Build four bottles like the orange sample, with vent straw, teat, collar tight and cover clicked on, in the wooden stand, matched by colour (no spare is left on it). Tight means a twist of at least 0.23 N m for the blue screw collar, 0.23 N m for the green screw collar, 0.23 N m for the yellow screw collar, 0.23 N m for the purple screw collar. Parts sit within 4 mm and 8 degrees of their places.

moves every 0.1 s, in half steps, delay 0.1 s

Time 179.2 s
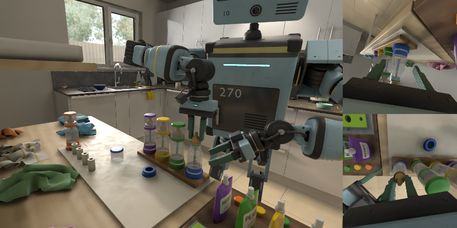C515 R522555388501600500415501552026e466487438 L535568385415550519479500402072e654540350

hold
hold
R500500500500500500514
hold
hold
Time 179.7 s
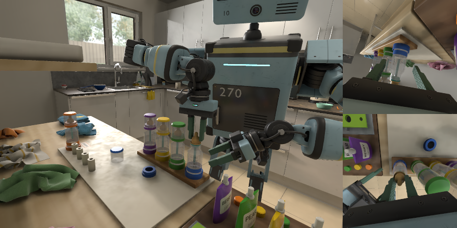C515 R522556388501600500415501552027e466486438 L535569385415550519479501402072e654539350

hold
R497498500
R499482502
R497460500
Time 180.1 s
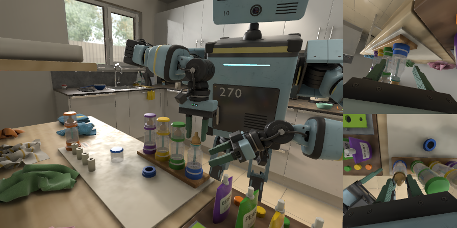C515 R522555388501600500415500552040e466486438 L535569385415550519479501402072e654539350

R489436501500496500503e498462516
R472426503500490500511
R441454510502478501500
R415496515502468501508
